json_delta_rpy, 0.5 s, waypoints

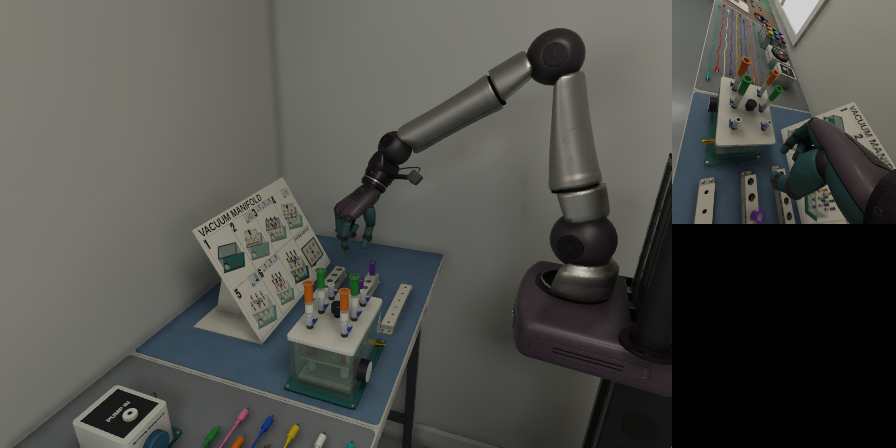R 502 109 211, 1 1 -100, 48 88 1, 18, tips 15 24 124, 15 70 126, 6 44 74, -10 40 66, -21 39 60. Base. Camera 112 912 643, 44 -81 -39, -88 -48 -1

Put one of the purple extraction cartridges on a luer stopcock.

{"arm": {"position": {"x": 26.0, "y": -81.0, "z": -91.9}, "rotation": {"roll": -0.7, "pitch": 0.5, "yaw": 0.0}, "grip": 0.18, "thumb": {"thumb_x": 0.1, "thumb_y": 0.1, "thumb_z": 0.0}, "index": {"index_x": -0.2, "index_y": -0.4, "index_z": 0.0}, "middle": {"middle_x": -0.1, "middle_y": 0.2, "middle_z": 0.2}, "ring": {"ring_x": -0.1, "ring_y": 0.3, "ring_z": -0.5}, "little": {"little_x": -0.6, "little_y": -0.3, "little_z": 0.1}}, "base": {"forward": -0.1, "left": 0.0, "turn_left": 0.0}}
